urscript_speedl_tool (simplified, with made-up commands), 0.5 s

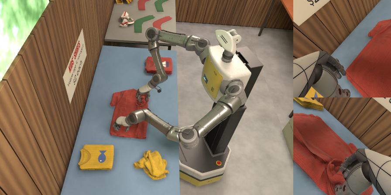R 39 1553 1372, 0 100 0, -99 0 -16, 27, tips 15 29 134, 25 72 135, 7 72 135, -11 72 131. L -99 1480 1043, 0 100 -1, 92 -1 -40, 36, tips 14 -25 134, 25 -76 135, 7 -77 135, -11 -77 131. Base. Camera 1590, 3 74 67, 100 -4 0

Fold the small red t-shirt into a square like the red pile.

right: speedl(in_tool([0.000, 0.000, 0.000, 0.00, 0.00, 0.00]), a=5)
right: rq_move(223)
right: set_thumb([0.002, 0.007, 0.000])
right: set_index([0.000, -0.014, 0.000])
right: set_middle([0.000, -0.015, 0.000])
right: set_ring([0.000, -0.015, 0.000])
left: speedl(in_tool([0.000, 0.000, 0.000, 0.00, 0.00, 0.00]), a=5)
left: rq_move(167)
left: set_thumb([0.000, 0.000, 0.000])
left: set_index([0.000, 0.000, 0.000])
left: set_middle([0.000, 0.000, 0.000])
left: set_ring([0.000, 0.000, 0.000])
set_base([0.000, 0.000, 0.000])
